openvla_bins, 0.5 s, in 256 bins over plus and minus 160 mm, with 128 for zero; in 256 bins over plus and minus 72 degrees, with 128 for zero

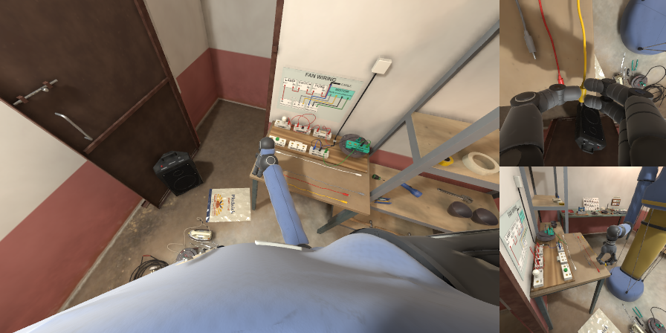R 68 26 1045, -6 50 86, -50 73 -47, 3, tips 0 -14 159, 15 11 160, -15 13 161. Base. Camera 1735, 0 -54 -84

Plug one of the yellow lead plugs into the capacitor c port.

148 111 114 133 170 201 0 128 128 128 128 128 128 128 128 128 128 128 128
